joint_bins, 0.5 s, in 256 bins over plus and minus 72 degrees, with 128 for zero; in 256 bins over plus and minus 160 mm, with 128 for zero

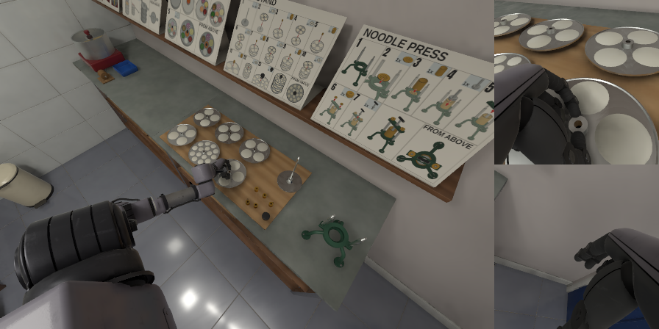R joints 21 3 116 -7 -100 0, 523 -317 283, 0 -12 -99, 99 -11 1, 96, tips 15 -12 123, 26 105 124, 5 106 125, -16 106 122, -40 102 103. L joints -20 33 91 1 -38 93, 396 517 22, 37 -26 -89, -46 -89 7, 7, tips 16 -30 107, 22 -60 109, 5 -44 68, -11 -40 60, -27 -38 55. Torso joints 550. Base. Head 56 57. Camera 199 59 850, 30 46 -84, 83 -55 0

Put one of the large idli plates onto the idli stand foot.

128 128 128 128 128 128 255 128 128 128 128 128 128 128 128 128 128 128 128 128 128 128 126 132 135 130 123 130 0 128 128 128 128 128 128 128 128 124 128 127 125 128 127 125 128 128 128 128 128 128
